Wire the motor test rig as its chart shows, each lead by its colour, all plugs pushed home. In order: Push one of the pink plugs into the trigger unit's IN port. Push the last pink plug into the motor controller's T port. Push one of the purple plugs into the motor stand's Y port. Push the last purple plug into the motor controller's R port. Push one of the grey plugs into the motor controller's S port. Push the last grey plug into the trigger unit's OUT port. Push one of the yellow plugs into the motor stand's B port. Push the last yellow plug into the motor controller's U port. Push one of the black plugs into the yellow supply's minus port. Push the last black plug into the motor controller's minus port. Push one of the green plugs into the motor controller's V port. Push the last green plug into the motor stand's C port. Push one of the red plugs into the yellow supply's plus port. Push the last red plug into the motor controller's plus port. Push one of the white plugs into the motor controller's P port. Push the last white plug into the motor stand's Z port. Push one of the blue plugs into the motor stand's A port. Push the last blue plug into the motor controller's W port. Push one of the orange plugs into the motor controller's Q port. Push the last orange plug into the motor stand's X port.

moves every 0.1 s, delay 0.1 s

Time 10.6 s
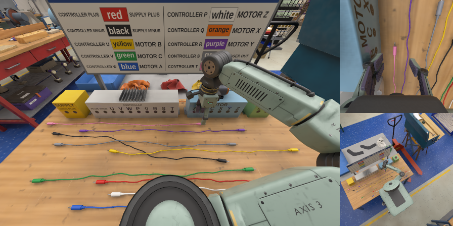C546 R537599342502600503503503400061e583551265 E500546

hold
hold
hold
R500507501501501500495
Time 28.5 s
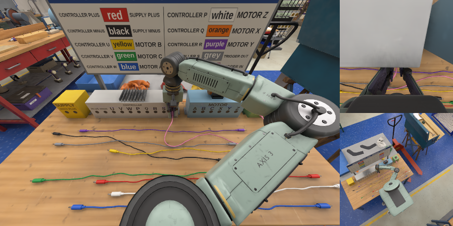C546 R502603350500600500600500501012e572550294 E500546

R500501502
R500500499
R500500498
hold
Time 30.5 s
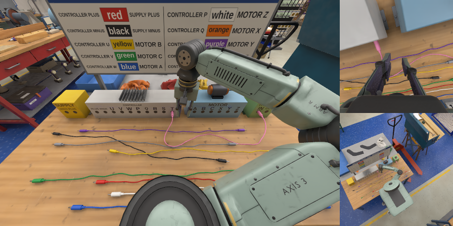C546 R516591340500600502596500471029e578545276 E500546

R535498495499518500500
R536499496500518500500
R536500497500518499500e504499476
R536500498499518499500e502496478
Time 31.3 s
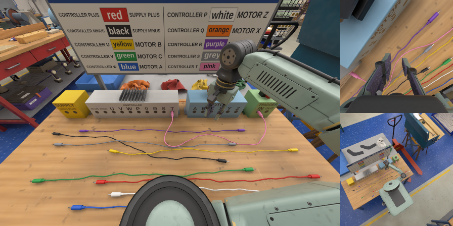C546 R548590336501600501565500424029e583545255 E500546

R536501498500518500500e500499486
R536502497500518500500
R536503497500518500500
R535505497500519499500
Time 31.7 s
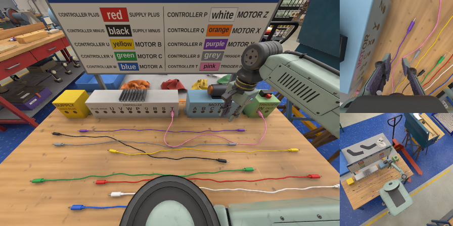C546 R565591335500600501541500409029e583545248 E500546

R534509496500519499500
R531512496500517500500e500501492
R527514496500515500500
R520513496500512499500
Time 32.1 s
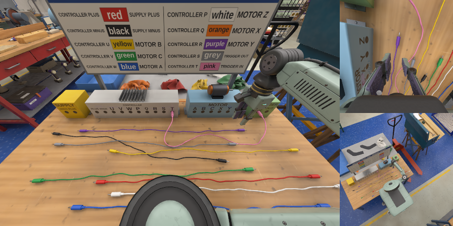C546 R579595333500600500515500401029e583547244 E500546

R514510498500509499500
R509506499500506500500
hold
hold
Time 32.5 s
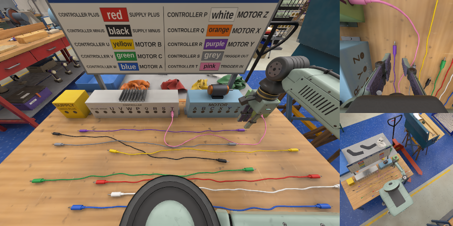C546 R585599332500600500502500400029e584548243 E500546

hold
R500500500
R500501500500500499497
R501508501500501499497
R502515503500501499496
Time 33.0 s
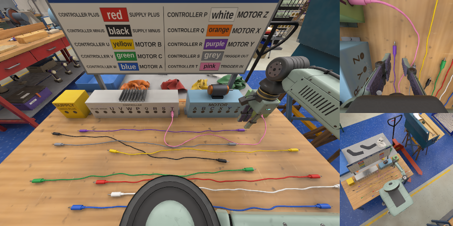C546 R585599332501600500503500400028e584548243 E500546

R503522504500501499500
R502525504500501499500e503508502
R501522502500501499500
R500517501
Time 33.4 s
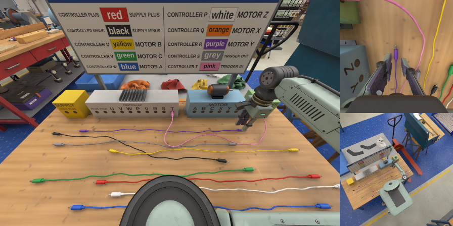C546 R586608334502600500501500400024e585552244 E500546

R500513500
R500508500
R500504500
hold
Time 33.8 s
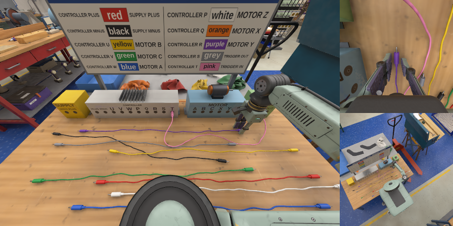C546 R586614334503600500500500400024e586555244 E500546

hold
R501500500500500500476
hold
hold
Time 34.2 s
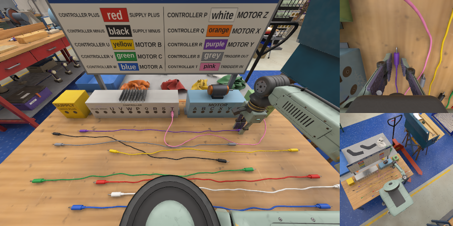C546 R586615334503600500500500400021e586555244 E500546

hold
hold
hold
hold
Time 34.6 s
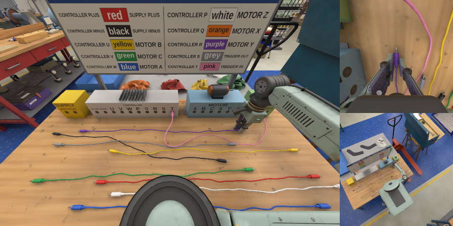C546 R586615334503600500500500400012e586555244 E500546

hold
R496490500500498500500
R493480500500495500500
R492476500500489500500e496487500
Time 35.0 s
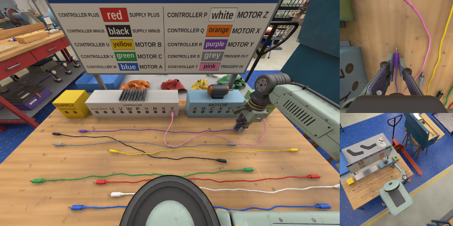C546 R585612334503600500503500400012e586554244 E500546

R493478501500485500500e497490501
R495482502500482500500e499496502
R497487502500481500500
R498489502500482500500
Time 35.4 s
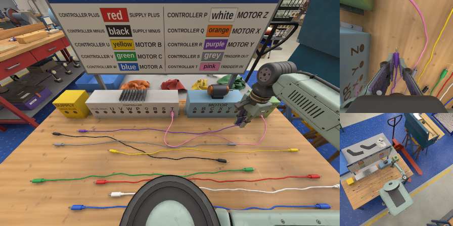C546 R582603334503600501526500404012e585551244 E500546

R498490502500482500500
R498490502500482500500
R498491502500482500500
R497491502499481500500e499498503
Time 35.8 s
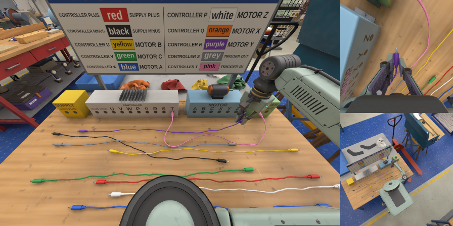C546 R581598335503600502552500415012e585552245 E500546

R497491502499482500500e499497503
R497491501500482500500e500500502
R496492500500482500500e501502501
R495495499500482500500e501503501
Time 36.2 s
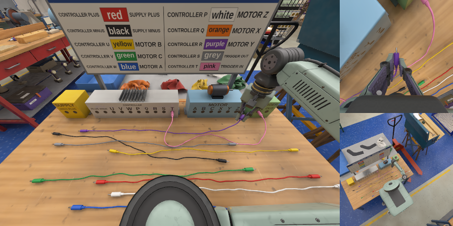C546 R580594336502600502574500433012e585551246 E500546

R494497499500482500500e501503500
R494500500500481501500e501504501
R495502502500481501500
R496504505500482500500
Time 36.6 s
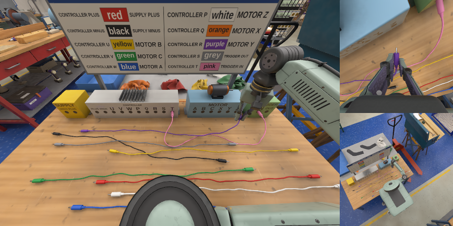C546 R577593336501600503590500457012e585552247 E500546

R496505507500482500500
R497506508500482500500
R497507508500482500500
R497511509500484500500
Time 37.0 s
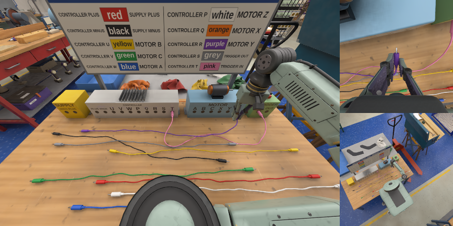C546 R576596339500600503599500483012e586556250 E500546

R498514510500486499500e501506509
R499516508500492499500e501506506
R500516506e501506504
R500510503
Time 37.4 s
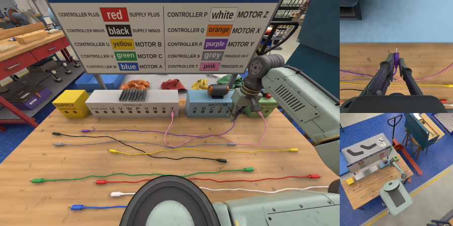C546 R575602342500600503600500500012e587560254 E500546

hold
hold
hold
hold
R500500505500499501500
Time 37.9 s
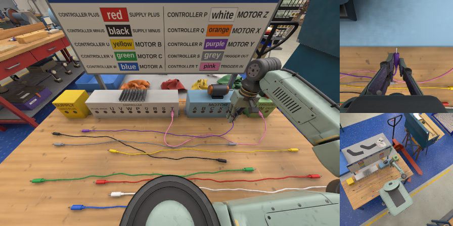C546 R575604343500600503600500500012e587561254 E500546

R501500510500498501500
R500501511
R500501509
R500500509
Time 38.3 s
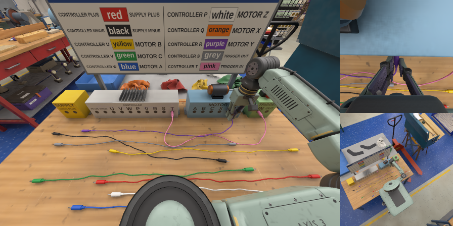C546 R575604346499600502600501502012e587561257 E500546

R500500511
R500500512
R500500511501500499500
R500501510
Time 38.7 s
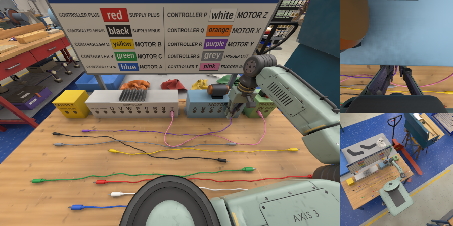C546 R575604349499600501600501502012e587561261 E500546

R500500506
R500500502
R500500499
R500500498
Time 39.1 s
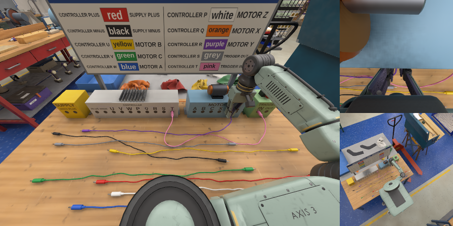C546 R575604350500600501600500501012e586561262 E500546

hold
hold
R499500499500500501516
hold
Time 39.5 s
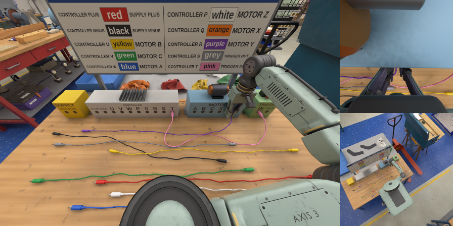C546 R575604350500600503600500501012e587561260 E500546

hold
hold
hold
hold
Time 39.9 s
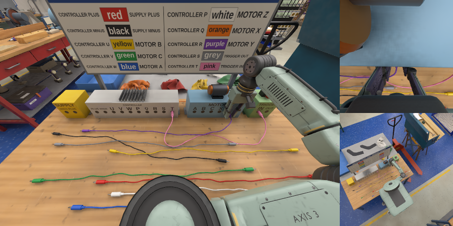C546 R575604349499600503600501501028e587562260 E500546

R500494498
R500485496e498488497
R494477490500498499500
R483475483500494500500e496478487
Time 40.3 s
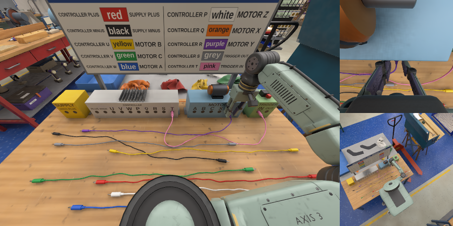C546 R575599348500600503600500502028e586560260 E500546

R470479480500491500500e494473484
R459484480499489500500e495480489
R452491484499487500500e498492498
R449496491500486501500e498496507
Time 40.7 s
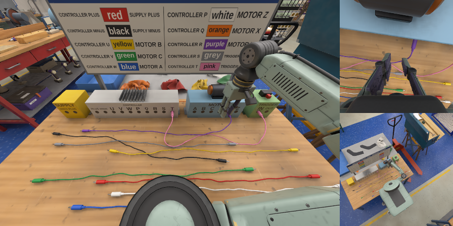C546 R561591340500600503599499516028e585550254 E500546

R447499495499487501500e498496513
R448500497499487501500e496495520
R446500497500487501500e495495524
R448500497500487501500e494496526
